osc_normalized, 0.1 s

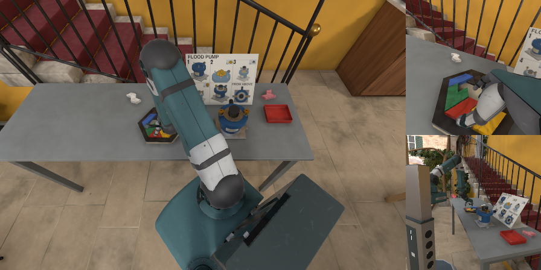R 567 -46 79, 32 36 -87, 74 -67 0, 47, tips 15 4 124, 15 89 125, 6 44 74. Base. Head -41 57. Camera -8 127 853, 40 -36 -84, -66 -75 0

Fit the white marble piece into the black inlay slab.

[0.000, 0.000, 0.000, 0.000, 0.000, 0.000, 0.01, 0.000, 0.000, 0.000, 0.000, 0.000, 0.000, 0.000, 0.000, 0.000, 0.056, 0.000, -0.001, 0.000, 0.000]
